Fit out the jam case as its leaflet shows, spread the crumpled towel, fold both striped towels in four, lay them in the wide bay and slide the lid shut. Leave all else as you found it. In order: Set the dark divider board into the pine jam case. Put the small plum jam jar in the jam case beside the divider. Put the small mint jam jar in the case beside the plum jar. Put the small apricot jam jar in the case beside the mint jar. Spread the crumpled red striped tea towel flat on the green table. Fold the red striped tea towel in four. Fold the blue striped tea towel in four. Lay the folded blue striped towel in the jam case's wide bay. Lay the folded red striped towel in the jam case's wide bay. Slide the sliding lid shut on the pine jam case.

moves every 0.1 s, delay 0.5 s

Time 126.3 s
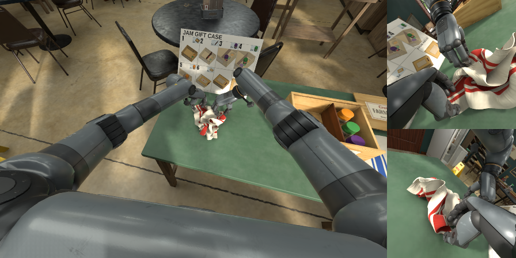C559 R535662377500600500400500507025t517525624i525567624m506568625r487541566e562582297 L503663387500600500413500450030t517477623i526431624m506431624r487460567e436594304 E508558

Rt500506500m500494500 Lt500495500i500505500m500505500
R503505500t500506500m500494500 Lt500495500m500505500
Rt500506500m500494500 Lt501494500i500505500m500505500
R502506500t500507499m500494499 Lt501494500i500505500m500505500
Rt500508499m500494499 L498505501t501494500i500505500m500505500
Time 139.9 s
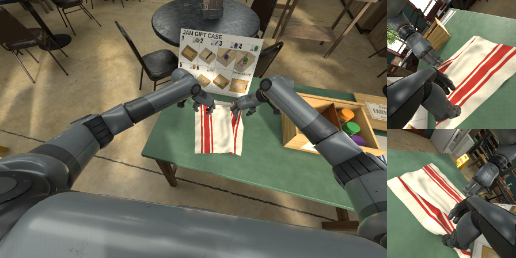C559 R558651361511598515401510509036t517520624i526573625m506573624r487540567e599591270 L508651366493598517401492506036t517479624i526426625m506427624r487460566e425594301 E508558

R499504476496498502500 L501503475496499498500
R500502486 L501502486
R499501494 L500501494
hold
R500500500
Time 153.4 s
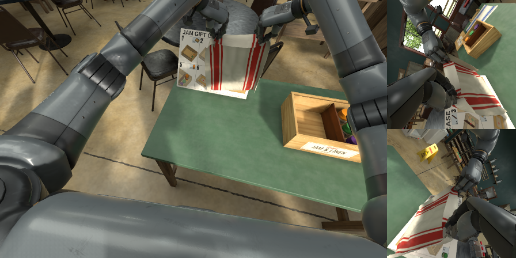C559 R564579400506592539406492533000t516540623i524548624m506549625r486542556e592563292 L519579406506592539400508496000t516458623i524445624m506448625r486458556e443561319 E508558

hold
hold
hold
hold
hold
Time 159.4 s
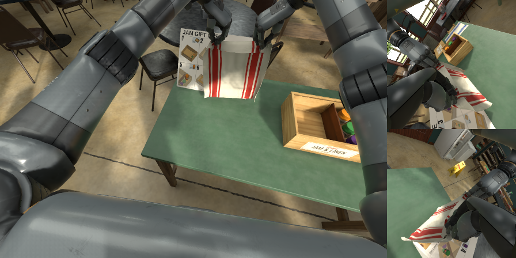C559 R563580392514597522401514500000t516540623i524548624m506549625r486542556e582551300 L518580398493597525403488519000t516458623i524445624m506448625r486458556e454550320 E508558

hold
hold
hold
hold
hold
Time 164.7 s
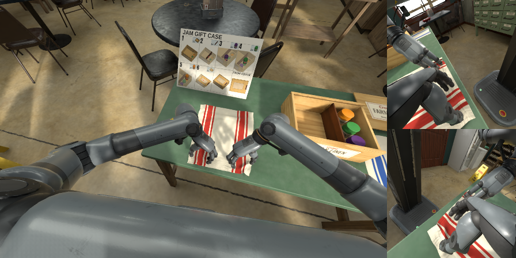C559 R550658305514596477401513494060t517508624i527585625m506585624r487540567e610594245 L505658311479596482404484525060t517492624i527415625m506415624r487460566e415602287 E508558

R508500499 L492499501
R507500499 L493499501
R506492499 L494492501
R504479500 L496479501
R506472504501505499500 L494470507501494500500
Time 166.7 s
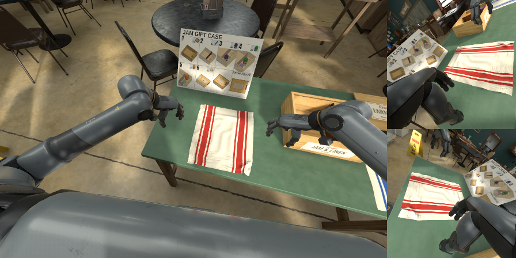C559 R584632323501599489436509576060t517508624i527585625m506585624r487540567e621576225 L473629343497600493428493431060t517491624i527415625m506415624r487460566e390593270 E508558

R506496504501506499500
hold
R500500500
R500500500500500500500
R500500500
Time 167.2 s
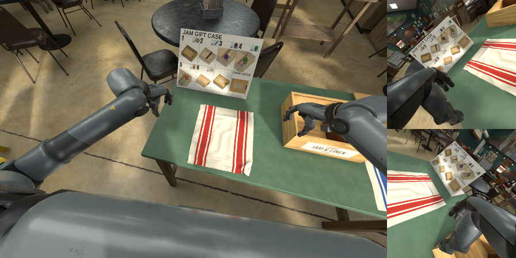C559 R597624332499600498474501597060t517508624i527585625m506585624r487540567e621576221 L465623352500600499452499412060t517491624i527415625m506415624r487460566e391594269 E508558

R495504501500502500500 L506503500500499500500
R486510502500505500500 L516509500500497500500
R475517504500509500500 L528516500501495500500
R466523506500512500500 L541523499501493500500
R458528508500514499500 L550528499500491500500
R453531509499516499500 L554530499500490500500
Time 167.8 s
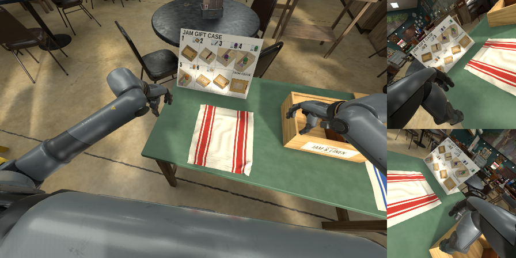C559 R598623333500600499480501598060t517508624i527585625m506585624r487540567e621577221 L465623352499600499453499412060t517491624i527415625m506415624r487460566e391594269 E508558

R452533509500517500500 L556531498501490500500
R454534508500517500500 L555533498501489500500
R463534505500513500500 L544534498501491500500
R480534503 L526535499
R493530501 L510534499
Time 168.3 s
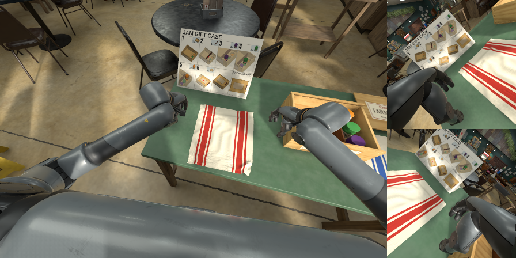C559 R581635336500600498500501600060t517508624i527585625m506585624r487540567e615589226 L484635352499600499465499407060t517491624i527415625m506415624r487460566e404603274 E508558

R498525499 L502529499
R500517499 L499519499
L499508500
hold
hold
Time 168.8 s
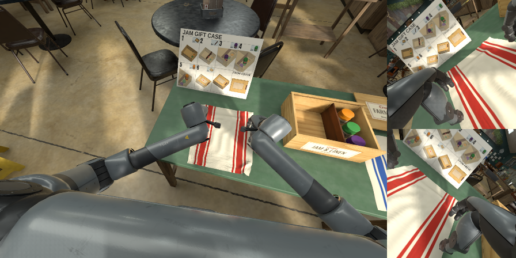C559 R564653339500600498522502598060t517508624i527585625m506585624r487540567e599607234 L506653351499600500478499402060t517491624i527415625m506415624r487460566e426612278 E508558

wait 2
R500501500
R499504500 L500503500
R497507500 L500506500
R498508500 L500508500
R499507500 L500507500
R500506500 L500506500
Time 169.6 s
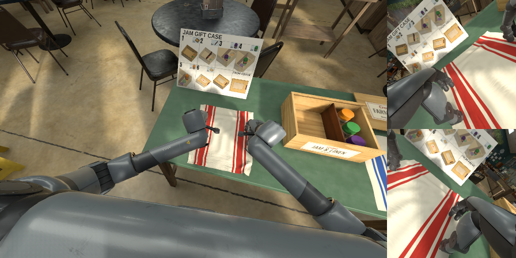C559 R563659339500600498521502598060t517508624i527585625m506585624r487540567e597608233 L506660351499600500478500403060t517491624i527415625m506415624r487460566e427614276 E508558

R500506499 L500505500
L500506500
L500507500
Rm500501501
Ri500501500
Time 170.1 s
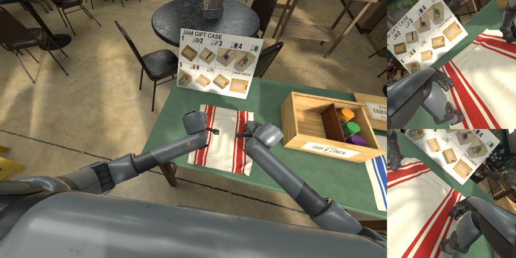C559 R563662339500600498521502598060t517508624i527584625m506585624r487540567e596609233 L506663351499600500478500402060t517491624i527415625m506415624r487460566e427614275 E508558

Ri500501499
hold
Rt500502500i500498500m500498501 Lt500497500i500502500m500502501
Rt500505500i499494500m500495500 L500506500t500495500i500504500m500505500
hold
Rt500504500i499495500m500495500 L500505499t500495500i500505500m500505500
R500505499t500504500i500495501m500496501 Lm500505500
Rt500504500m500496501 Lt501495500i500505500m500505500
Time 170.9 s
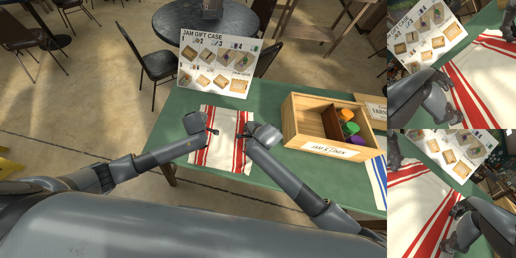C559 R563662340500600500521500598061t517508624i527585624m506585624r487540567e596609234 L507663352500600501478501402060t517492624i527415625m506415624r487460566e428614276 E508558

R500506499t500504500i500495500m500495500 Li500505500m500505500
Rt500504500i500495500m500495500 L500506500t501495500m500505500
Rt500504500i499494500m500495500 Li500505500m500504500
Rt500504500m500495500 Lt500495500i500505500m500505500
Rt500504500i499494500m500495500 Li500505500m500505500
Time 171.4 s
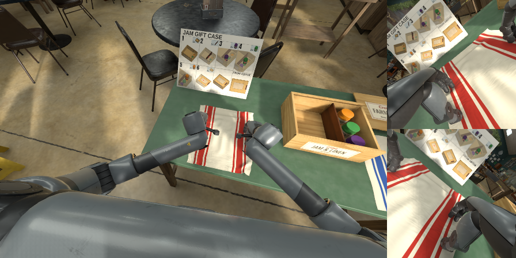C559 R563662340500600500521500598050t517514624i527580625m506580624r487540567e596609234 L507663352500600501478501402052t516489624i527419625m506421624r487460566e428614276 E508558

Rt500504500i499493499m500495500 L499506499t500495500i499505500m500505500
Rt500504500i499493499m500495500 Lt501495500i499506500m500505500
Rt500504500i499494500m500495500 Lt501495500m500505500
Rt500505500i500495500m500495500 Lt501495500i499506500m500505500
R501506499t500505500i500495500m500495500 Lt500495500i499506500m500505500
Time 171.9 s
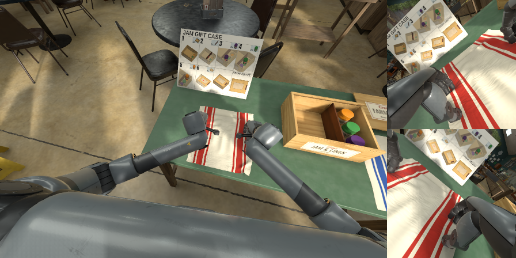C559 R563662340500600500521500598039t517519624i526577625m506573625r487540567e596609234 L507663352500600501478501403044t516486624i526423625m506428624r487460566e428614276 E508558

Rt500505500i499494500m500495500 Lt500494500i499506500m500505500
Rt500505500m500495500 Lt500494500i499507500m500505500
Rt500506500i500495500m500495500 Lt500494500i499507500m500505500
R501506499t500506500i499494500m500495500 L499506500t501494500i499507500m500505500
Rt500507499m500495500 Lt501494500i499507499m500505500
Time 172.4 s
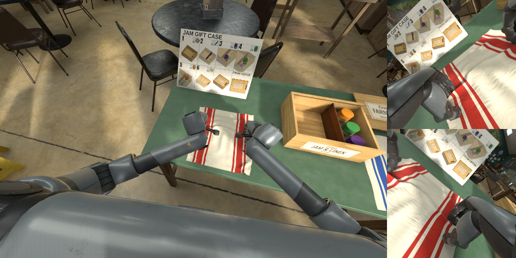C559 R563662340500600500521500598027t517524624i526570625m506566625r487540567e596609234 L507663352500600501478501403034t517482624i526428625m506435624r487460566e428614276 E508558

Rt500507499i500495500m500495500 Lt500494500i499508499m500505500
R501505500t500507499i499494500m500495500 Lt500493500i499507500m500505500
R501505499m500495500 Lt500493500i499506500m500505500
R501506499t500504500i499494500m500495500 Lt500492500i499506500m500505500
Rt500505500i499494500m500494500 Lt500491499i499507499m500506499
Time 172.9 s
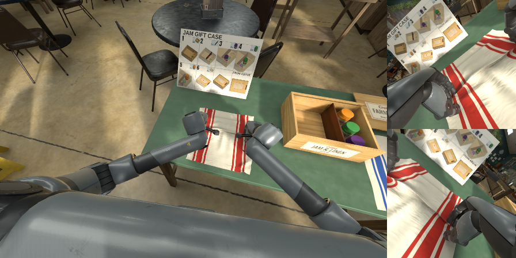C559 R563662340499600499521501598014t517530624i525562625m506559625r487540567e596609234 L507663352500600501478501403019t517475624i525436625m506442625r487460566e428614276 E508558

Rt500502500i499494500m500499500 L499506500t501490499i499507499m500504500
Rt500503499m500498499 Lt501489499i499506499
Rt502517495i499491497m500491496r500500499 Lt501491499
Rt504530488i499487494m500486492r500500497 L499505501t502481494i499507497m500507496r500500499
R500506499t506538482i499482491m500482489 Lt504468487i499514494m500513492r500500497
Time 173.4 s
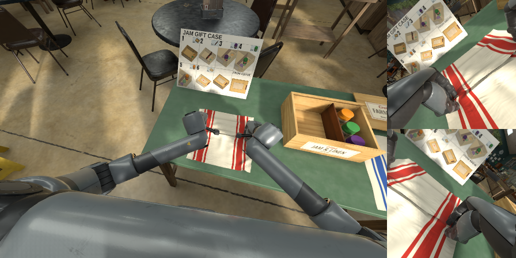C559 R563662340500600499521501598003t517535624i524555625m506553625r487540567e596609234 L507663352500600500478500403007t516470625i524445625m506449625r487460566e428614276 E508558

Rm500483490r500500497 Lt505460481i499518491m500518489
Rr500500497 L499506501m500517489r500500497
Rr500500497 Lr500500497
Rt505534483r500500497 Lr500500497
Rr500500497 Lr500500497
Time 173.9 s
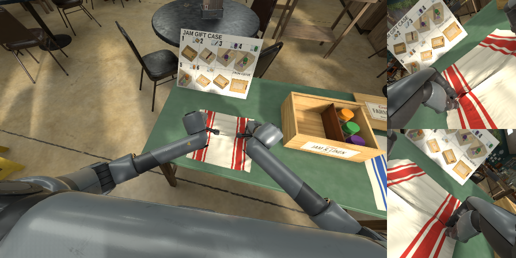C559 R563662340500600499521501598000t516537624i524551625m506551625r487540565e596609234 L507663352500600500478500403000t516467625i524451624m506451625r487460566e428614276 E508558

Lr500500497
Rr500501497
Lr500499498
hold
Rr500501499 Lr500499499
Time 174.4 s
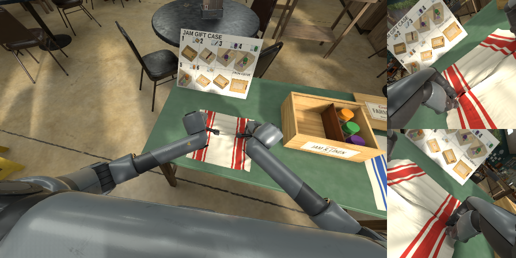C559 R563662340500600499521501598000t516538624i524552625m506551625r487540560e596609234 L507663352499600500478500403000t516466625i524450625m506452625r487460561e428614276 E508558

Lr500499499
Rr500501499 Lr500499499
Lr500499499
Lr500499499
hold
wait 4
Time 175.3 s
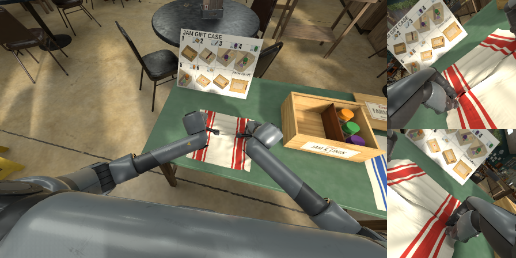C559 R563662340500600499521501598000t516538624i524552625m506551625r486543556e596609234 L507663352499600500478500403000t516466625i524450625m506452625r486458556e428614276 E508558

hold
L499506501
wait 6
R502496507 L501496508
R504485515 L503484516
R506472525501501499500 L506471525
R507465528 L507463529
R508462531 L507461532
R508464534 L508463535
R509467538 L509466538e516480530
R510470540 L509469541e517477531
R510471541 L509470542
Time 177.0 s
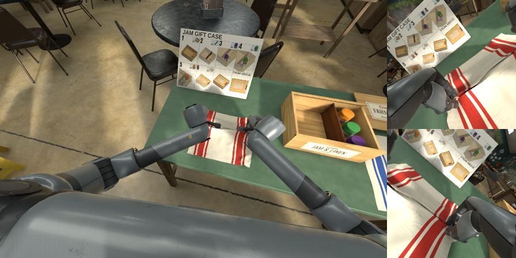C559 R564656345500600499522501598000t516538624i524552625m506551625r486543556e596608238 L508656357499600500478500402000t516466625i524450625m506452625r486457556e430612279 E508558

R510471540 L509471541
R509473537 L509473538501501500500
R508476533501501499500 L508476533
R506482525e496484522 L505482525
R504488516 L503488517
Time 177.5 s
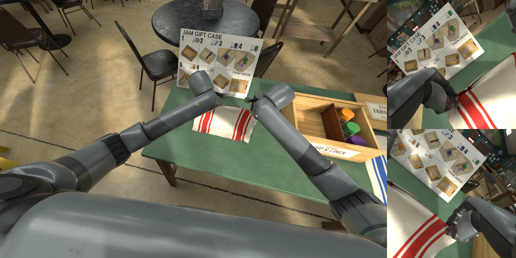C559 R569637364500600499522501597000t516538624i524552625m506551625r486543556e596603256 L513637376499600500478499403000t516466625i524450625m506452625r486457556e439603295 E508558

R503494507500500500500 L501494508
hold
R500500499
hold
L499500500
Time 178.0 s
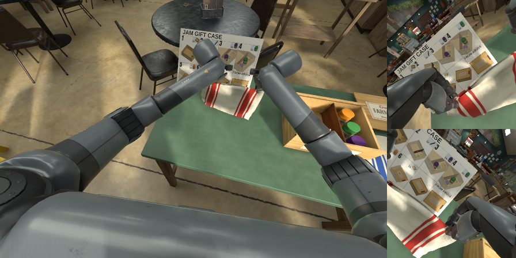C559 R573624382501600499523501597000t516538624i524552625m506551625r486543556e592594273 L517624395500600499477499403000t516466625i524450625m506452625r486457556e450590307 E508558

hold
hold
R500501499
hold
hold
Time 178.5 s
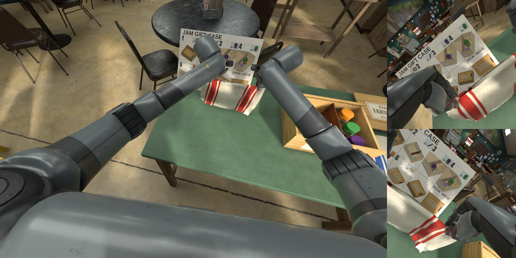C559 R574623384500600499523501597000t516538624i524552625m506551625r486543556e592592275 L518623397500600500477500403000t516466625i524450625m506452625r486457556e451588308 E508558

R500500500
hold
hold
R498510491 L498510491
R496520481 L496521481
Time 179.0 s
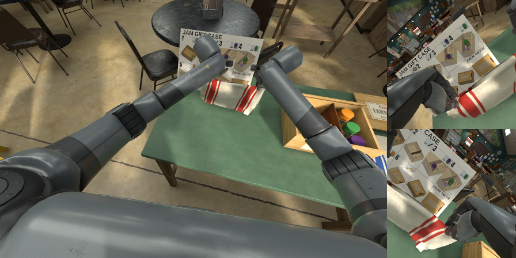C559 R574623384500600499523501597000t516538624i524552625m506551625r486543556e592593275 L517623397500600500477500403000t516466625i524450625m506452625r486457556e451588308 E508558

R494528473 L493529473
R493531469 L492531470
R493533466 L492533467
R493531465 L492531465e480522478
R492529464 L492530464
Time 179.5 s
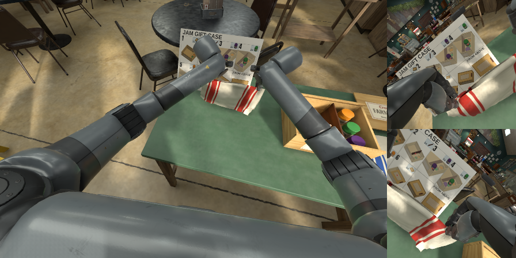C559 R573625383500600499523501597000t516538624i524552625m506551625r486543556e592594274 L517624396500600500477500403000t516466625i524450625m506452625r486457556e450589307 E508558

R491528463 L491528463499500499500
R491526461 L491526462
R491524460e504507465 L491525460
R491522460e504505465 L491523460
R492521462e502504467 L491521462
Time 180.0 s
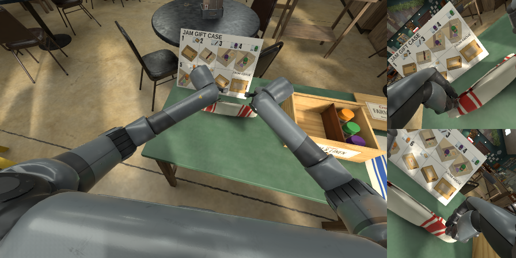C559 R570641367501600499523501597000t516538624i524552625m506551625r486543556e595603258 L513640380500600501477500403000t516466625i524450625m506452625r486457556e441602296 E508558

R493516469 L493516469
R495511477 L495512477
R497506488 L497506488
hold
L500500501
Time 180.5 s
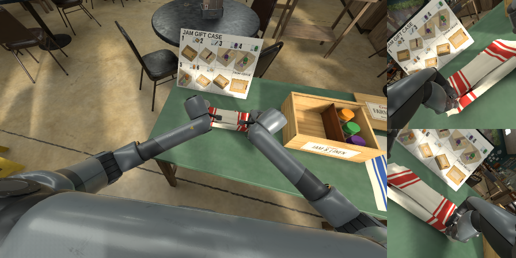C559 R565655346501600499523500597000t516538624i524552625m506551625r486543556e596608239 L509654359500600500477500403000t516466625i524450625m506452625r486457556e431612281 E508558

hold
L500500500
Rt505531486i499484493m500486492r500500501 Lt505464484i499516493m500514491r500500501
Rt502513494i500501499m500501497r500499504 Lt502483493i500499499m500499497r500501504
Rt501489499i502517500m500519500r500499505 Lt501507498i502483501m500482500r500500507
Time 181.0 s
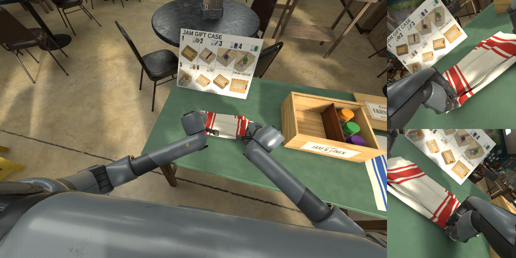C559 R562660336501600499523500597000t516538624i524552625m506551625r486543556e596609230 L506660349500600500477500403000t516466625i524450625m506452625r486457556e426615273 E508558

Rt500478500i502524500m500525500r500497507 Lt501518499i502475500m500469501r500502509
Rt500473501i502523499m500523500r500498507 Lt500524500i502475499m500473499
Rt500483501m500513500r500499505 Lt500516501m500485499
Rt500494500i500505499 Lt500506500i501494499m500497499
Ri500501500m500501500r500501501 Li500499500
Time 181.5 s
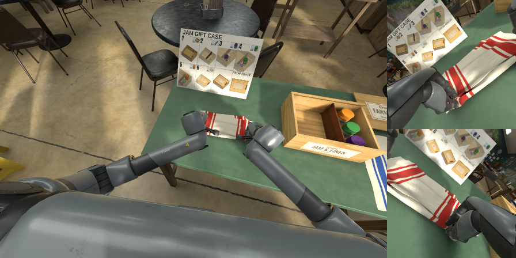C559 R562660336501600499523501597000t516538623i524552625m506551625r487542557e596609231 L506660349500600500477500403000t516466625i524449625m506451625r487458557e426615274 E508558

Rt500501500 Lt500499500
hold
hold
hold
R500487500 L500486500
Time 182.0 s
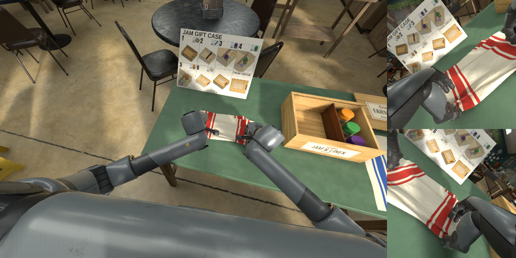C559 R562660336501600499523501597046t517515623i526578624m506578624r487540566e596609231 L506660349500600500477500403047t517485624i526422624m506421624r487460566e426614273 E508558

R502472501500499501500 L498472500500502500500
R509464503500493501500 L491466501500509500500e483491509
R518464505500485500500 L482468501500516500500e471485510
R526467508500477500500 L475472502500523500500
R532469510500472500500 L470476502499528500500
R534470511500471501500 L468478503499530500500
R535470511499471501500 L468479503499530500500
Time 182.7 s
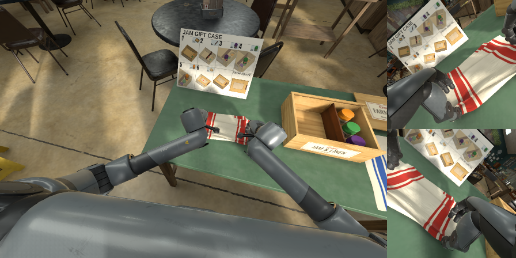C559 R563654336500600499522501597045t517516623i526578624m506578624r487541566e597608231 L506654349500600500476500403046t517484624i526422624m506422624r487460566e426614274 E508558

R535471511499471501500 L468479503500530500500
R535471511500471501500 L468478503500529500500
R531473510500473501500 L470480503499526500500
R526476508500477501500 L475483503499523499500
R519483505500483501500 L482488502499517499500
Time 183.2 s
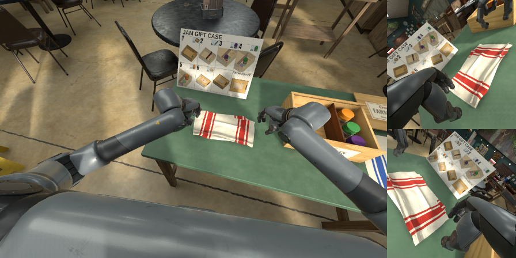C559 R577637340501600499481501598045t517516623i526578624m506578624r487541566e614590233 L493639350500600500437500422046t517484624i526422624m506422624r487460566e406602278 E508558

R512490503500489500500 L488492502499511500500
R505496502500495500500 L494496500
L498498500500502500500
R500500499
hold
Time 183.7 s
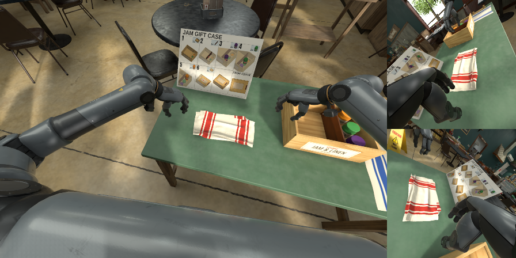C559 R594622345501600499436501577045t517516623i526578624m506578624r487541566e622573240 L477628351500600500407500462046t517484624i526422624m506422624r487460566e391584282 E508558

hold
hold
R491504503500497500500t500494500i501506500m500506500 L511504499500502500500t500506500i501494500m500494500
R480509507500494500500t500493500i501507500m500507500 L523508497500505500500t500507500i501493500m500493500
R469514511500492500500 L537513495500509500500
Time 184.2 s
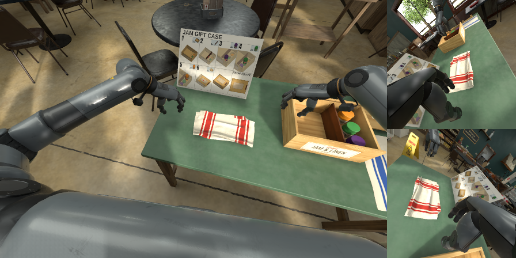C559 R597619346500600500429500570045t517516623i526578624m506578624r487541566e621573243 L474626351500600500404500473046t517484624i526422624m506422624r487460566e390582282 E508558

R461518515500489500500 L547517494500511500500
R454522517500487500500 L555520493500513500500
R449524518500486501500 L559521492500514500500t500501500
R447524518500486501500 L560521492500514499500
R447524518501486500500 L560521492501515499500
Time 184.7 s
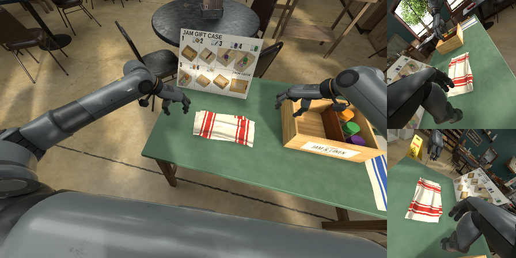C559 R591622348500600500425501566056t517511623i527583624m506583624r487541566e620574246 L481628351500600500403500477056t517489624i527417624m506417624r487460566e393583285 E508558

R447524518501486500500 L559522492501515499500
R447524518500485501500 L555523492501514500500
R449525518500485501500 L537528494501509500500
R453527516501487500500 L519532497500504499500
R468529510501492500500 L505530499
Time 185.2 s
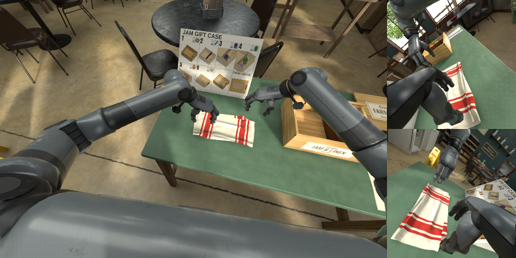C559 R565634358500600499411500546059t517509623i527585624m506584624r487541566e610584261 L511640347500600499400500502060t517491624i527415624m506415624r487460566e413591297 E508558

R485531504501497500500 L500522500
R496528500 L499513500
R500522499
R501512499
R500504500
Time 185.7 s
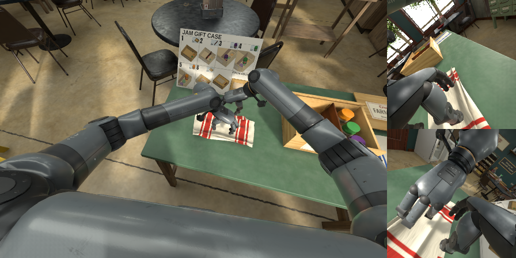C559 R539648367499600499402500521059t517509623i527585624m506584624r487541566e590589280 L532655344500600499402500520060t517492624i527415624m506415624r487460566e436595302 E508558

hold
hold
hold
hold
R501499500
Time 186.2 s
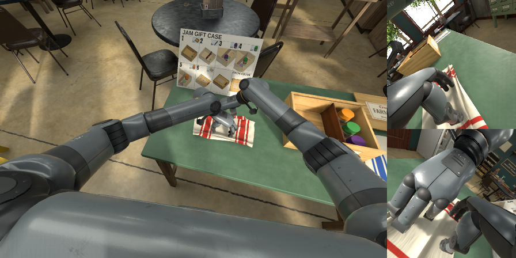C559 R537660367499600499402500520059t517509623i527585624m506584624r487541566e582592282 L532659344501600499402501520060t517492624i527415624m506415624r487460566e437597301 E508558

hold
hold
hold
R500501498 L500502499
R499504495 L500506499
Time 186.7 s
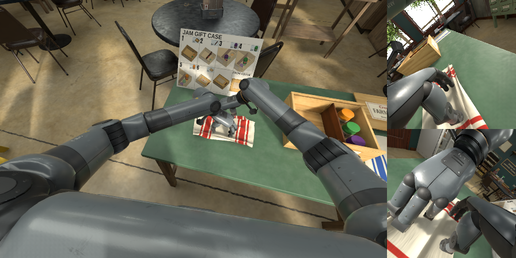C559 R537659367499600499402500521059t517509623i527585624m506584624r487541566e583592282 L532659344501600499402501520060t517492624i527415624m506415624r487460566e437597301 E508558

R499507494 L500509499
R500508496 L500509500
R500508499 L500508500
R500506500 L500507500
R500506500m500501501
L499506500
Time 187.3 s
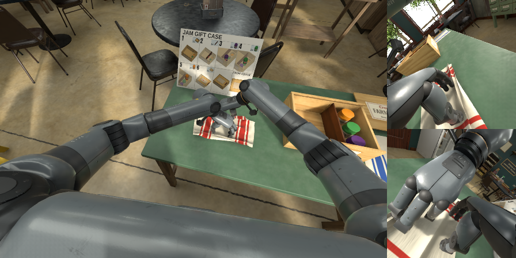C559 R537661366499600499402500521059t517509623i527585624m506584624r487541566e583592282 L532661344501600499402501520060t517492624i527415624m506415624r487460566e438597301 E508558

Rm500502501 Lt500499500m500499501
Li500499501
Lt500498500m500498501
Rm500503501
hold
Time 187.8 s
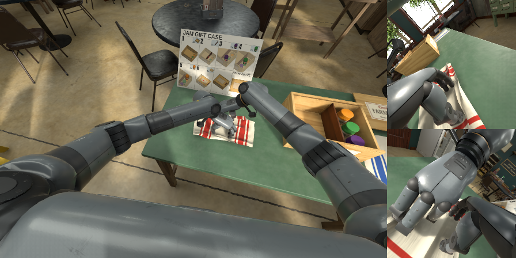C559 R537662367500600500402500521059t517508623i527584624m506584624r487541566e583593282 L532663345501600500402501519060t517492623i527416624m506416624r487460566e439598301 E508558

Rt500506501i499495501m500496501 L500505500500500501500t500494500i500503499m500505500
Rt500506500i499494500
Rm500495500 Li500504500
Ri500495500m500495500 L499505501t500495500i500505500m500505500
Rt500505500i500495500m500495500 Lt501495500i499505500m500505500
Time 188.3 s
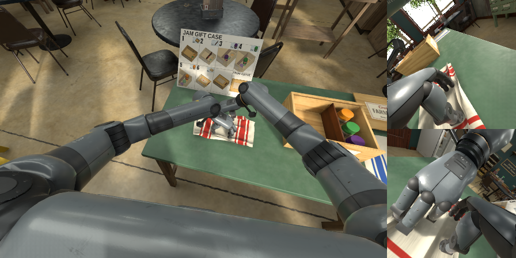C559 R537662366499600500402499521060t517508623i527584624m506584624r487541566e583593282 L532663345502600500402502519060t517492623i527416625m506415624r487460566e439598301 E508558

Ri500495500m500495500 Lt501495500
Rt500505500i500495500m500495500 Li500505500m500505500
Rt500505500i500495500m500495500 Lt500495500i500505500m500505500
R501505500t500505500i500495500m500496500
Rt500505500i500495500m500496500 L499506501t500495500i500505500m500504500
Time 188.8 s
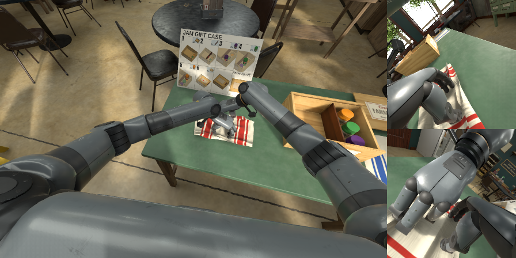C559 R537662366499600500402499520051t517511623i526578625m506579624r487541566e583593282 L532663344501600500402501519052t516488623i527419625m506421624r487460566e439598301 E508558

R501506500t500505500i499495500m500496500 Lm500504500
Rt500506500i499495500m500496500 L498505501t501495500i500504500m500504500
Ri499494500m500496501 Lt501495500i500504500m500504500
Rt501506500i499494500m500496501 Lt501495500i500504500m500504500
Rt501506500i499494500m500496500 Lt501495500i500504500m500504500
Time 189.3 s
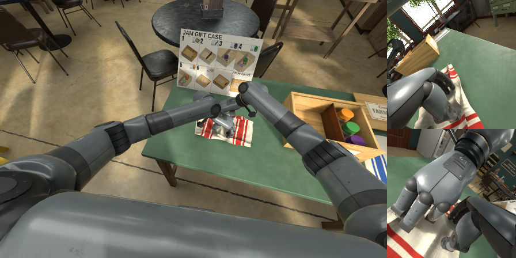C559 R537662366499600500402500520042t516514624i526573625m506572624r487541566e583593282 L532663344501600500402501519043t516485623i526425624m506427624r487460566e439598301 E508558

Rt501506500i499493500m500495500 Lt501495500i500504500m500505500
Rt500506500i499493500m500495500 Lt501495500i500504500m500505500
R502506500t500506500i499493499m500495500 Lt500495500i500504500m500505500
Rt500506500i499492499m500495500 Lt500494500i500504500m500505500
Rt500507500i499492499m500495500 Li500504500m500505500
